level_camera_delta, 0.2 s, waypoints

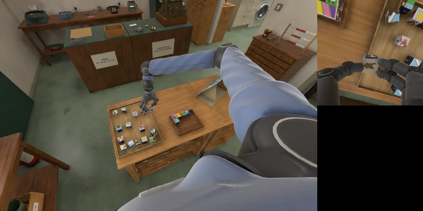R -72 825 661, -1 100 0, -80 0 -60, 32, tips 0 -27 159, 15 27 160, -15 27 160. Base. Head -28 50. Camera 959, 0 77 64, 100 0 0

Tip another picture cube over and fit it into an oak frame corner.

R541501504500531499485t500505497i500496499m500495498 B500500500 E500500
